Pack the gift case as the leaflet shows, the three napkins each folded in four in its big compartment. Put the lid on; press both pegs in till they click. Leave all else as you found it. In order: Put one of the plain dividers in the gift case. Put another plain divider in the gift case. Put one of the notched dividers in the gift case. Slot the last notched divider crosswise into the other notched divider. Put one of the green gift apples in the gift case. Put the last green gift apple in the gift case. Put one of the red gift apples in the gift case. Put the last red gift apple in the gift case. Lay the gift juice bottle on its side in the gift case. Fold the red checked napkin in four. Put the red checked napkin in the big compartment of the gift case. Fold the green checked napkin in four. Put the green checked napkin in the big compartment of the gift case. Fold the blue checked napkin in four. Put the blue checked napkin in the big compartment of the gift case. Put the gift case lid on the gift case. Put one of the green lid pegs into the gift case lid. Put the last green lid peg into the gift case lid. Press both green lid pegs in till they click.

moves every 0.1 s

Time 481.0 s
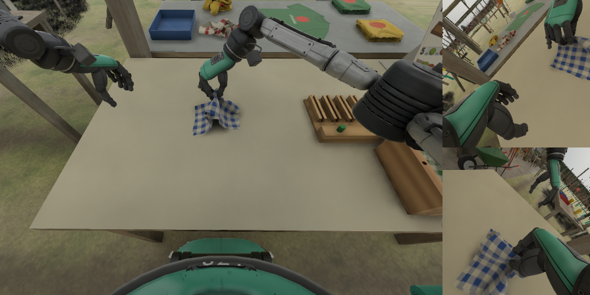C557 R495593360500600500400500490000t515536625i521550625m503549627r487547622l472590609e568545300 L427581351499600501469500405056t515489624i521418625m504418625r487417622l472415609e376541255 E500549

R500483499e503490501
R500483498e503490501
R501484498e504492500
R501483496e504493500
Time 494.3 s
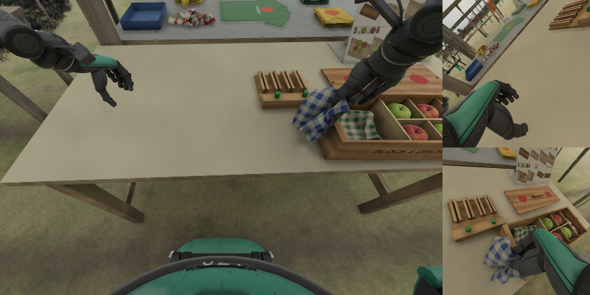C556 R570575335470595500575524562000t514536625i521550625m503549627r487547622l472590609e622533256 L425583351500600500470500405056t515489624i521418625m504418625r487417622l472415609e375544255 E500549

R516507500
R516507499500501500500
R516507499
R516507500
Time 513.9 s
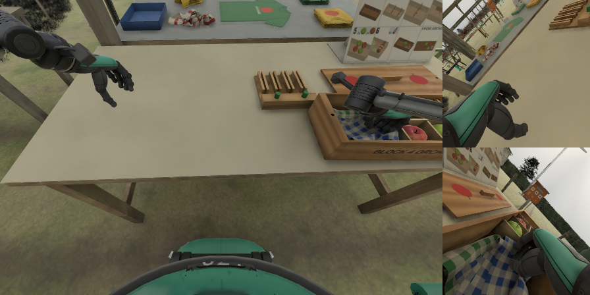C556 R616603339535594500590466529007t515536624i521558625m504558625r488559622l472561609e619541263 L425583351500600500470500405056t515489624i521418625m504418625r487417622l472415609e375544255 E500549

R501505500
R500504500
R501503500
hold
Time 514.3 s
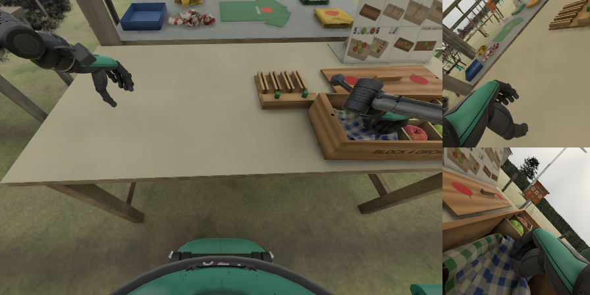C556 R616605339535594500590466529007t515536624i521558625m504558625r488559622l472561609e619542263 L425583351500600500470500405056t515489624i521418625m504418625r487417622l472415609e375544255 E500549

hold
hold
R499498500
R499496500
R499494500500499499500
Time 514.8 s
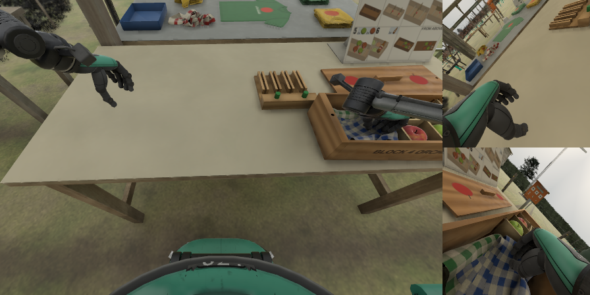C556 R616604339535594500590466529007t515536624i521558625m504558625r488559622l472561609e619542263 L425583351500600500470500405056t515489624i521418625m504418625r487417622l472415609e375544255 E500549

R499492499t500499500i500501500m500502500r500501500l500501500
R499489499
R499486500500500501500t500498500i500502500m500502500r500502500l500502500
R500483500499499503500t500498500
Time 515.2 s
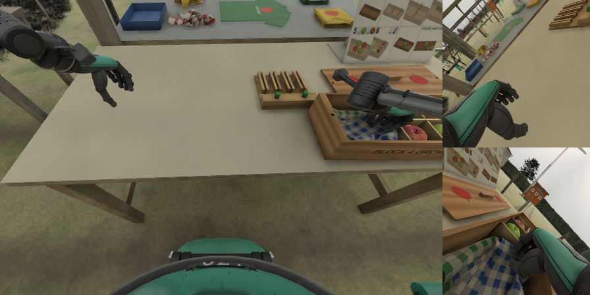C556 R615600339535594500589466530011t515534624i521560625m504560625r488560622l472562609e620541262 L425583351500600500470500405056t515489624i521418625m504418625r487417622l472415609e375544255 E500549

R500482500499498504500t500497500i500502500m500502500r500502500l500503500
R501481500499497506500r500502500l500502500
R501480500499497507500t500497500i500503500m500503500r500503500l500503500
R502479500499497507500t500497500i500503500m500503500r500503500l500503500
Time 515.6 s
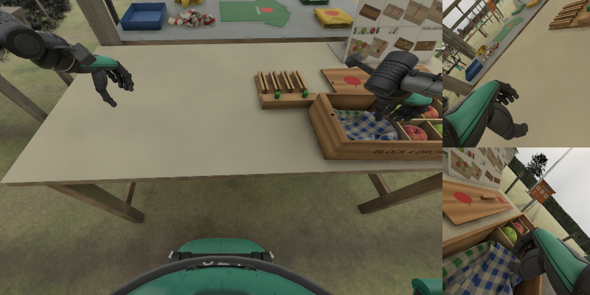C556 R615592339527596500591474533017t515531624i521562625m504562625r488563622l472565609e621538258 L425583351500600500470500405056t515489624i521418625m504418625r487417622l472415609e375544255 E500549

R502480500499496507500i500503500m500503500r500503500
R504480499499494507500t500496500i500504500m500504500r500504500l500504500
R505481498499493508500l500503500
R506482498499492508500t501495500i500505500m500505500r500505500l500505500
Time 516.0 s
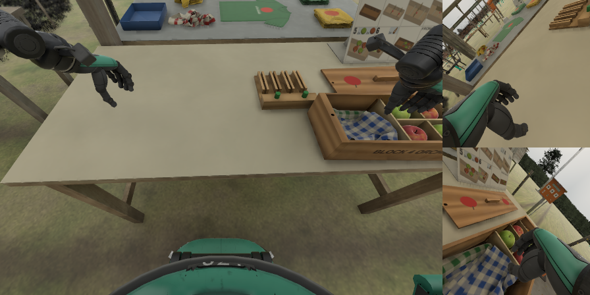C556 R616585339517599500590484541025t514527624i521567625m504567625r488568622l472569609e624536253 L425584351500600500470500405056t515489624i521418625m504418625r487417622l472415609e375544255 E500549

R507482498499491508500t501497500i500503500m500503500r500502500l500502500
R507482498499490508500t500495500i500505500m500505500r500505500l500505500
R507483498499490508500
R507485498499491507500
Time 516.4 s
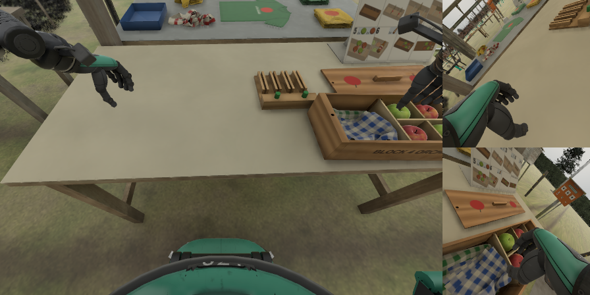C556 R619578338506600500585495553035t515522624i521572625m504572625r488573622l472575609e625534245 L425583351500600500470500405056t515489624i521418625m504418625r487417622l472415609e375544255 E500549

R506487498499492506500
R504491498500495504500
R503494499500497503500
R501497500
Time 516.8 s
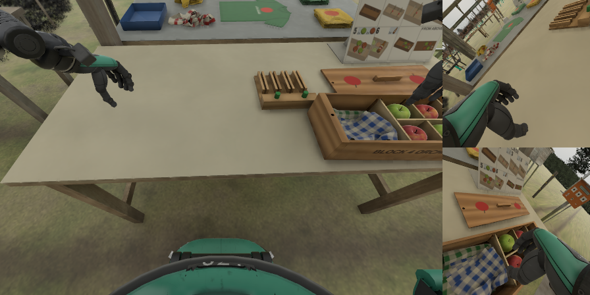C556 R620575337501600500581500559036t515521624i521572625m504572625r488573622l472575609e626533242 L425583351500600500470500405056t515489624i521418625m504418625r487417622l472415609e375544255 E500549

R501498500
hold
hold
R498501500500498500500t500501500i500501500r500497500l500497500
R495502500500496499500t501506499i500498500m500499500r500495500l500495500
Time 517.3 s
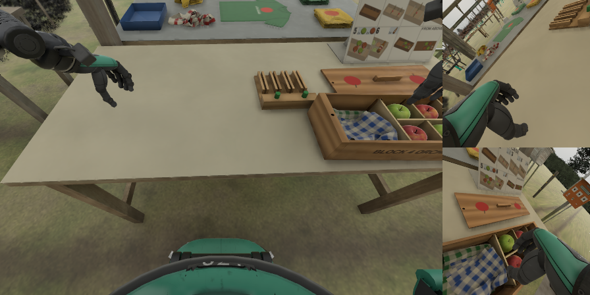C556 R620575338500600500580500559036t515521624i521573625m504572625r488573622l472574609e626533241 L425583351500600500470500405056t515489624i521418625m504418625r487417622l472415609e375544255 E500549

R491504499499492499500t500502500i500499500m500498500r500498500l500498500
R488506499499489499500t500504500i500496500m500496500r500495500l500495500
R485508499499485499500i500496500m500496500
R482509499498484498500t500503500i500496500m500496500r500495500l501495500
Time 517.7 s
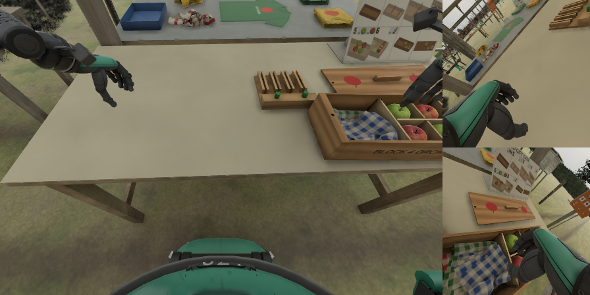C556 R615577337502600499571499570028t515526624i521569625m504569625r488567622l472568609e626534240 L425583351500600500470500405056t515489624i521418625m504418625r487417622l472415609e375544255 E500549

R481509499498483498500t500503500i500496500m500496500r500496500l501496500
R481509499498483498500t500503500i500496500m500496500r500496500l500496500
R482510499499483498500t500503500i500496500m500496500
R483512499499483498500t500503500i500496500m500496500r500497500l500498500
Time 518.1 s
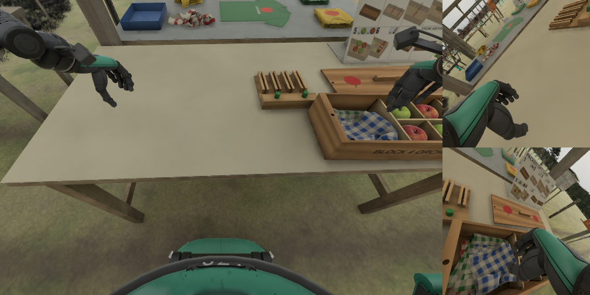C556 R608581337506600497553499585020t515529624i521564625m504564625r488562622l472564609e626534238 L425583351500600500470500405056t515489624i521418625m504418625r487417622l472415609e375544255 E500549

R485514498499484498500t500503500i500496500m500496500
R487515498499485497500t500504500i500496500m500496500r500498500l500498500
R488517499499486497500t500504500i500497500l500498500
R489518499499486497500t500501500i500499500m501500500r500498500l500497500
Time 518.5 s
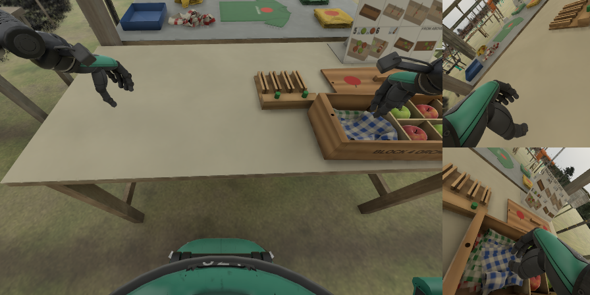C556 R603587336510599497533499594011t515534624i521559625m504559625r488559622l472561609e627534237 L425583351500600500470500405056t515489624i521418625m504418625r487417622l472415609e375544255 E500549

R489518500499486496500t500505498i500497499m500498499r500498500
R490518499499486496500t500501500i500499500m500501500
R490518499499488497500t500504499i500498500m500499500
R492517499499490497500t501507498i500497499m500498500
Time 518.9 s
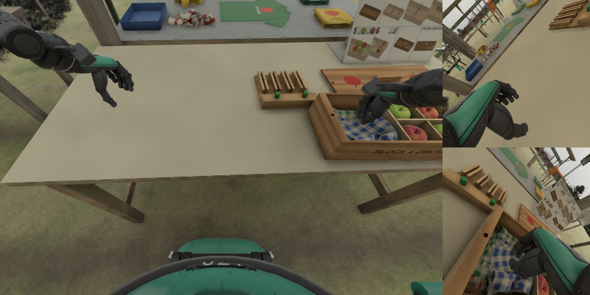C556 R599594336515599498515500599007t515537623i521558625m504559625r488558622l472559609e627535238 L425583351500600500470500405056t515489624i521418625m504418625r487417622l472415609e375544255 E500549

R493516499500492498500t501512496i500494498m500496499
R496515499500495499500t499496501i500502500m500501500
R498513499t499497501i500500501m500501500
R499512501500499500500t499494503i500502501m500501501
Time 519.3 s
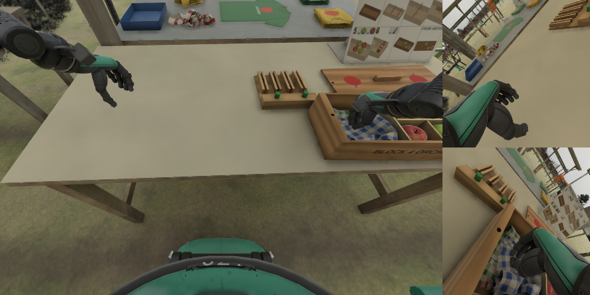C556 R597601336517598499507500600003t515539623i521556625m504558625r488558622l472559609e626536238 L425583351500600500470500405056t515489624i521418625m504418625r487417622l472415609e375544255 E500549

R500512501t500499500
R500512500t501506499i500497499m500497500
R500511500t500499500i500500501m500499500
R500509500t500497501
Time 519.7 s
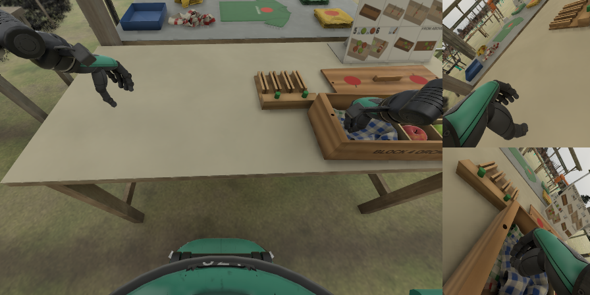C556 R597605336518598499507500600000t516541623i521555625m504556625r488558622l472559609e626536239 L425583351500600500470500405056t515489624i521418625m504418625r487417622l472415609e375544255 E500549

R500507500i500502500
R500504500m500501500
hold
hold
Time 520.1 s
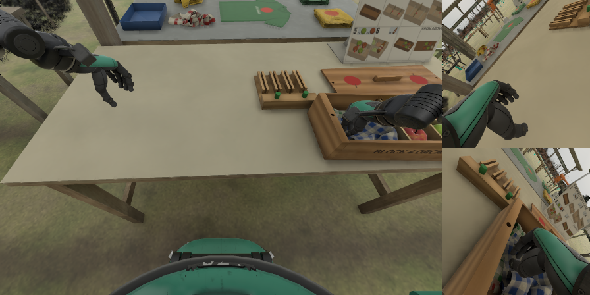C556 R597607336517598499507500600006t515537624i521557625m504557625r488558622l472559609e626537240 L425583351500600500470500405056t515489624i521418625m504418625r487417622l472415609e375544255 E500549

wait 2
R500500500
R500501500
R500502499
R500503499
R499504499
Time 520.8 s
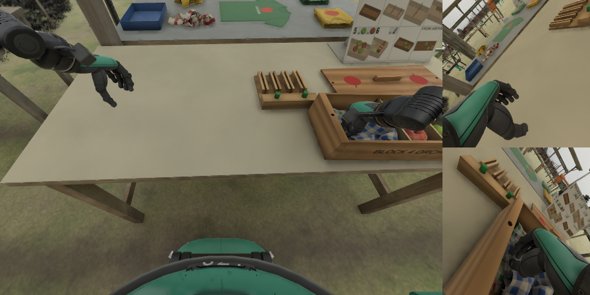C556 R597608336517598499507500600006t515537624i521557625m504557625r488558622l472559609e626537240 L425583351500600500470500405056t515489624i521418625m504418625r487417622l472415609e375544255 E500549

R499504500
R500504500
R500503500
Rt500503499i500499500m500499500r500495500l500496500
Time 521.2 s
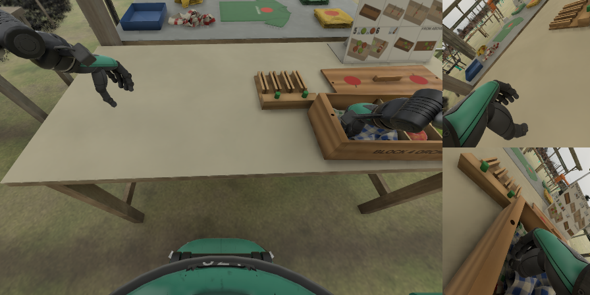C556 R597610336518598499507500600005t515537624i521557625m504557625r488557622l472559609e626537241 L425583351500600500470500405056t515489624i521418625m504418625r487417622l472415609e375544255 E500549

R500499500t501509497i500497499m500498499l500495500
Rt501513496i499494498m500497499
hold
hold
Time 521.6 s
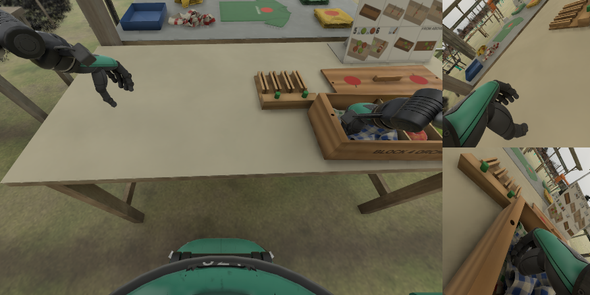C556 R597610336517598499507500600000t515545622i520555624m504554624r488553622l472554609e626537240 L425583351500600500470500405056t515489624i521418625m504418625r487417622l472415609e375544255 E500549

Rt501506498m500498500r500499500l500499500
hold
Rt500491503i501502501m500503501r500505500l500505500
hold
R500500501t500493502
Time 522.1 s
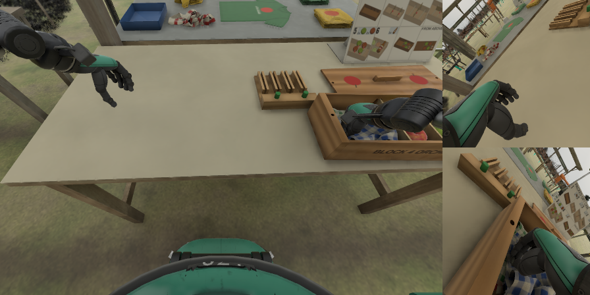C556 R597610336517598499507500600002t515539624i521556625m504556625r488556622l472558609e626537241 L425583351500600500470500405056t515489624i521418625m504418625r487417622l472415609e375544255 E500549

R499500502500501500500
R499500503
R499500504
R499500505i500502501
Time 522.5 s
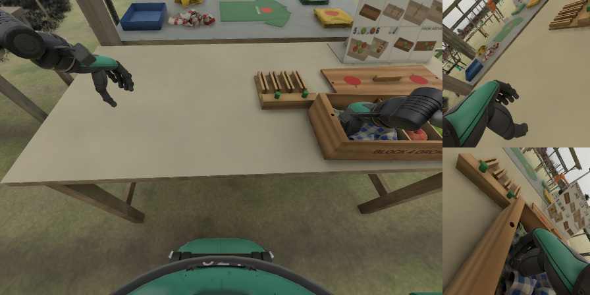C556 R596610337517598499507500600005t515537624i521556625m504557625r488557622l472559609e626537242 L425583351500600500470500405056t515489624i521418625m504418625r487417622l472415609e375544255 E500549

R499500505
R500500505
R499500505
R499500504
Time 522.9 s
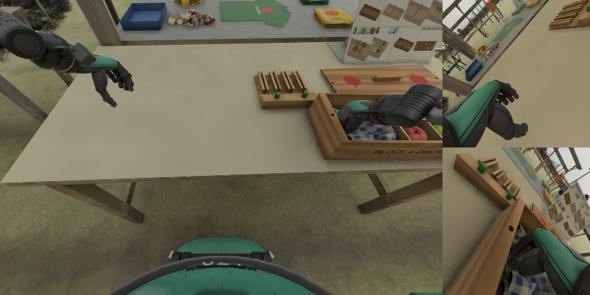C556 R596610339517598499507500600005t515537624i521557626m504557625r488557622l472559609e626538244 L425583351500600500470500405056t515489624i521418625m504418625r487417622l472415609e375544255 E500549

hold
R500500501
R500500501i500502500
hold
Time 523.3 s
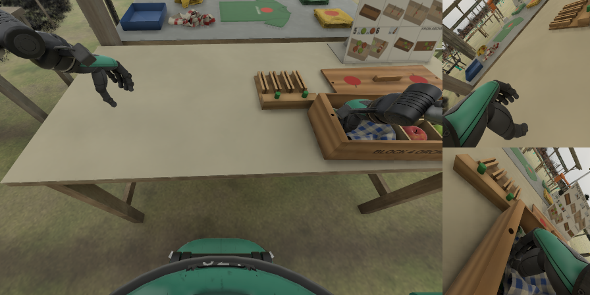C556 R596610340518598499508500600005t515537624i521557625m504557625r488557622l472559609e625538244 L425583351500600500470500405056t515489624i521418625m504418625r487417622l472415609e375544255 E500549

hold
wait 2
R500500501
R500500503
R499500504
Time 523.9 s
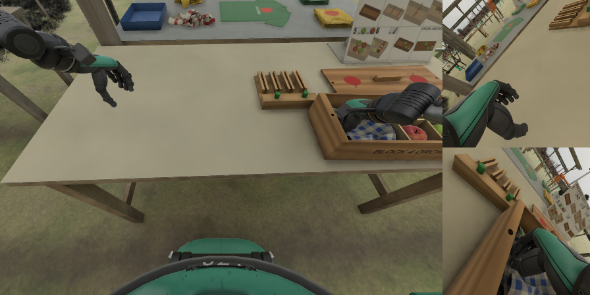C556 R596610340518598499508500600005t515537624i521557625m504557625r488557622l472559609e625538245 L425583351500600500470500405056t515489624i521418625m504418625r487417622l472415609e375544255 E500549

R499500504
R499500505
R499500505i500501500
R499500505
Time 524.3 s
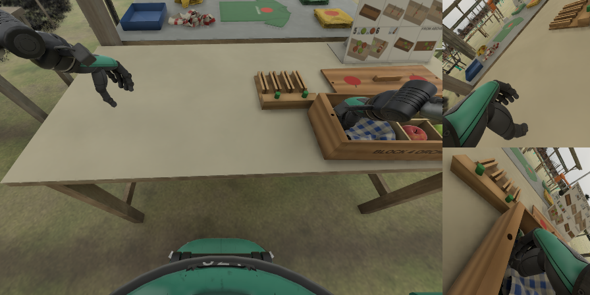C556 R595610342518598499508500600005t515537624i521557625m504557625r488557622l472559609e625539247 L425583351500600500470500405056t515489624i521418625m504418625r487417622l472415609e375544255 E500549

R499500505i500500501
R499500504
R499500503500499501500
hold
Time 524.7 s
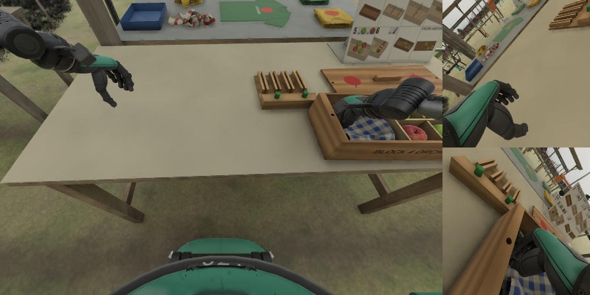C556 R595610344517599499507500600005t515537624i521556626m504557625r488557622l472559609e625539248 L425583351500600500470500405056t515489624i521418625m504418625r487417622l472415609e375544255 E500549

R500500501500500500500i500502500
hold
hold
hold
R500499500
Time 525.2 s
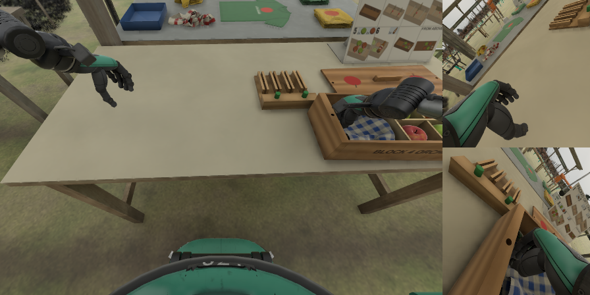C556 R595610344517599499507500600005t515537624i521557625m504557625r488557622l472559609e625539248 L425583351500600500470500405056t515489624i521418625m504418625r487417622l472415609e375544255 E500549

R500497500
R500495500
R500492500t500498500i501502500m500502500r500501500l500502500
R500489500i500501500
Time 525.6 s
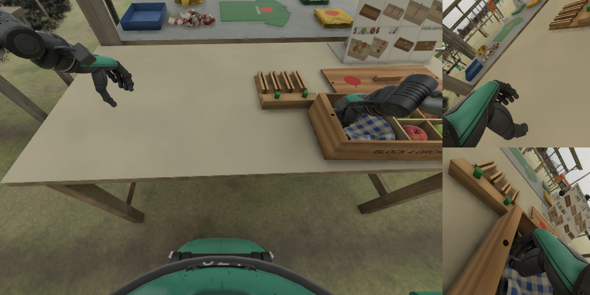C556 R595607344517599499507500600007t515536624i521558625m504558625r488558622l472560609e625539248 L425583351500600500470500405056t515489624i521418625m504418625r487417622l472415609e375544255 E500549

R501486500t500497500i500502500m500503500r500503500l500503500
R502484500500500501500
R503481500500500502500t500497500i500502500m500502500r500503500l501503500
R503479500500500503500i500502500m500502500r500502500
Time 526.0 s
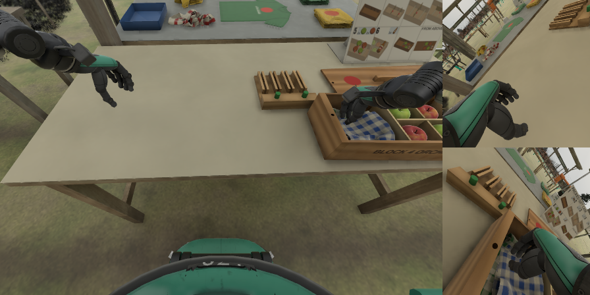C556 R596601344515599499507500600013t515533624i521560626m504561625r488561622l472563609e625538246 L425583351500600500470500405056t515489624i521418625m504418625r487417622l472415609e375544255 E500549

R504477500500500504500t500498500i500502500m500502500r500502500l500502500
R505477500500500504500t500497500i500503500m500503500r500503500l500502500
R508476500500500504500l500502500
R512477501500500504500t500496500i500504500m500503500r500504500l500504500
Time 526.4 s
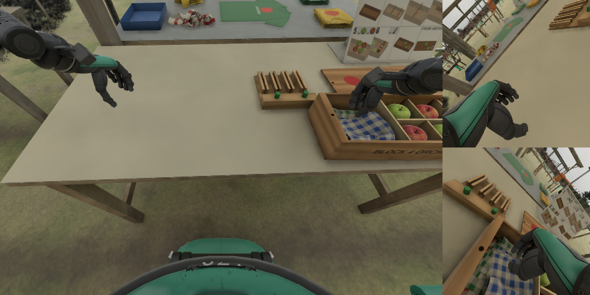C556 R598592344510599499507500600019t515530624i521563625m504564625r488564622l473566609e626536243 L425583351500600500470500405056t515489624i521418625m504418625r487417622l472415609e375544255 E500549

R516477502501500504500t500498500r500502500l500503500
R521479503501500504500t500496500i500504500m500504500r500504500l500504500
R526479504500500503500t500498500i500502500r500502500l500502500
R528479505500500503500t500496500i500503500m500504500r500504500l500504500
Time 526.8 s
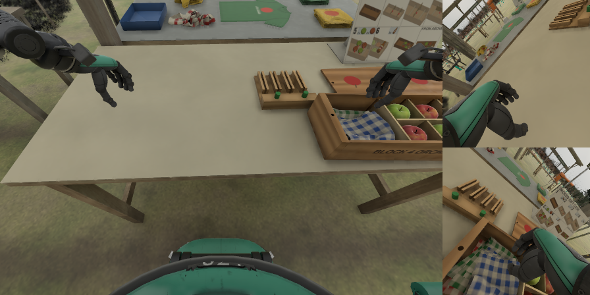C556 R607583346505600499507500600026t515526624i521568625m504568625r488568622l472570609e626534241 L425583351500600500470500405056t515489624i521418625m504418625r487417622l472415609e375544255 E500549

R528479504500500503500
R525481504500500503500i500502500l500502500
R521484503500500503500
R515489503
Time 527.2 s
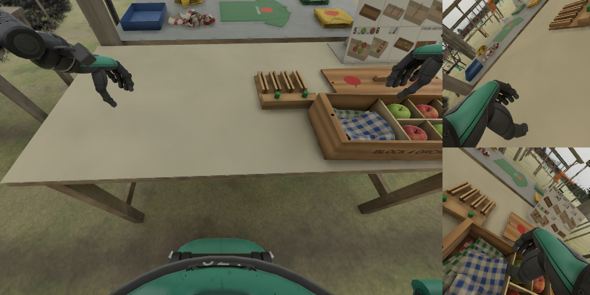C556 R616576347501600500507500600031t515524624i521570626m504570625r488571622l472572609e626534240 L425583351500600500470500405056t515489624i521418625m504418625r487417622l472415609e375544255 E500549

R510493501500500501500
hold
R502498500
hold
R500500500
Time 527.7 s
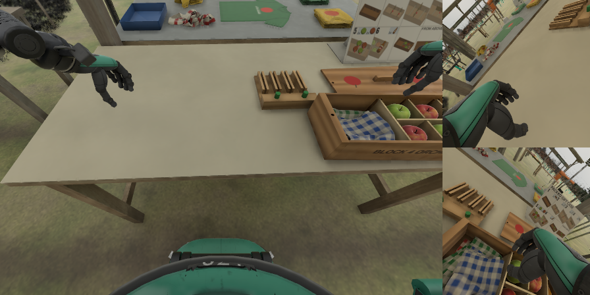C556 R618575348500600500507500600031t515524624i521570626m504570625r488571622l472572609e626534240 L425583351500600500470500405056t515489624i521418625m504418625r487417622l472415609e375544255 E500549

hold
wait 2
B500497500
B501491500
B501482500
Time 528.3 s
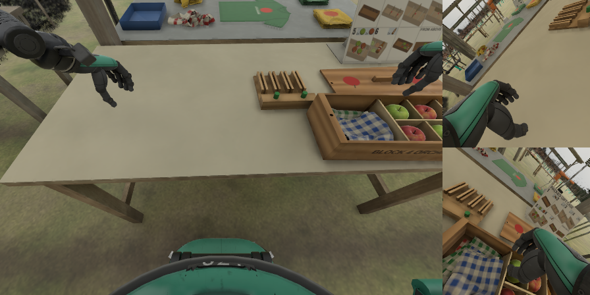C557 R622572344501600500507500600031t515524624i521570626m504570625r488571622l472572609e630531237 L429581349500600500470500405056t515489624i521418625m504418625r487417622l472415609e378541253 E500549

B502475500
B502468500
B503462501
B503455501
